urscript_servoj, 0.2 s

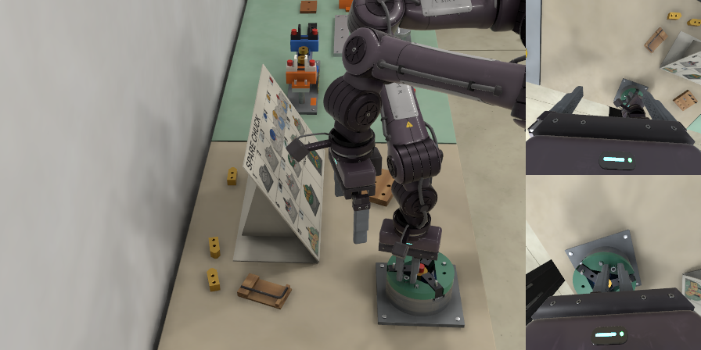R joints 94 7 -128 104 -53 -4 -59, 360 -17 94, 0 0 -100, 89 -46 0, 15. L joints 123 19 -116 92 -76 31 159, 506 82 368, 0 0 -100, 0 -100 0, 110. Torso joints 892. Base. Camera 757 979 1161, -10 -79 -61, -98 16 -5
servoj([1.6453, 0.1147, -2.2281, 1.8104, -0.9243, -0.0745, -1.0224]) # right
rq_move(220) # right
servoj([2.1547, 0.3348, -2.0192, 1.6013, -1.3184, 0.5368, 2.7806]) # left
rq_move(0) # left
set_torso([0.892])
set_base([0.000, 0.000, 0.0000])

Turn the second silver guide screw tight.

servoj([1.6490, 0.1145, -2.2285, 1.8122, -0.9242, -0.0721, -1.4746]) # right
servoj([2.1562, 0.3347, -2.0189, 1.6005, -1.3198, 0.5392, 2.7797]) # left
set_torso([0.890])
set_base([0.000, 0.000, 0.0002])
